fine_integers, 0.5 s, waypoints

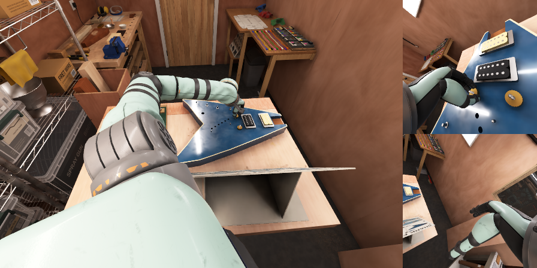R 341 38 573, 0 0 -100, 100 0 0, 81, tips 13 -10 103, 18 89 104, 3 90 105. L 469 507 56, -2 -1 -100, -94 -34 2, 13, tips 15 -27 104, 20 -52 105, 5 -53 106. Base. Head 60 49. Camera 32 71 605, 32 57 -75, 87 -50 0
34116,3783,57334,-22190,-22231,20,8060,1259,-1033,10330,1784,8897,10429,338,8961,10529,46850,50714,5573,25571,-18022,-149,1283,1464,-2724,10439,2001,-5213,10514,495,-5323,10554,0,0,0,10519,8505

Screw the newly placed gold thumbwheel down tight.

34136,3784,57329,-22189,-22218,30,8060,1258,-1031,10331,1785,8896,10429,337,8960,10529,46929,50831,5661,15193,-27402,-18,0,1350,-4549,9744,1858,-4359,10238,522,-4340,10172,-2,-2,4,10494,8487
